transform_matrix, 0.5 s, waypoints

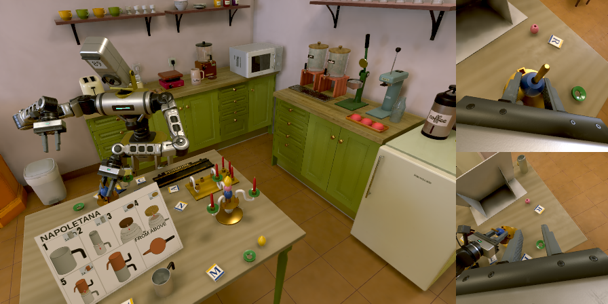R 463 -196 342, 68 18 -71, 25 -97 0, 35. L 513 -8 127, 68 -25 -69, -34 -94 1, 38. Base. Camera 1395 589 914, -84 -2 -55, 0 100 -3
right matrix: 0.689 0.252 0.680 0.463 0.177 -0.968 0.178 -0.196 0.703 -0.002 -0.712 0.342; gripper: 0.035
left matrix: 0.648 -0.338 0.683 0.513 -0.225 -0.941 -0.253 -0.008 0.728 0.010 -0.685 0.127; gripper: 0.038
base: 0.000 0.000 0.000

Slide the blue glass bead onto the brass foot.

right matrix: 0.689 0.252 0.680 0.463 0.177 -0.968 0.178 -0.196 0.703 -0.002 -0.711 0.342
left matrix: 0.648 -0.338 0.682 0.513 -0.224 -0.941 -0.253 -0.008 0.728 0.011 -0.686 0.124; gripper: 0.058
